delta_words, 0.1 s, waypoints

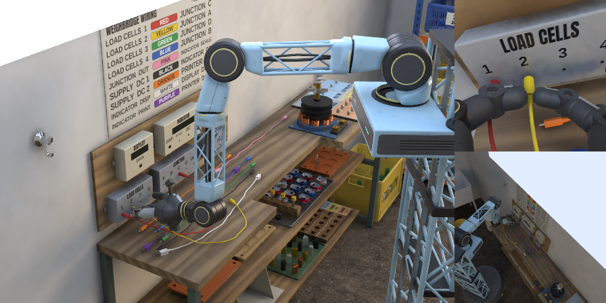R -277 1148 1844, -83 28 48, 55 27 79, 5, tips 0 -15 158, 30 94 176, 0 13 161, -30 94 177. Base. Camera 2041, 0 45 89, 100 -1 0

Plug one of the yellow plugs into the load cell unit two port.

R down 6 near 2 tipaway 0 open 2t500499500i500501500m500500500r500499500 B500500500
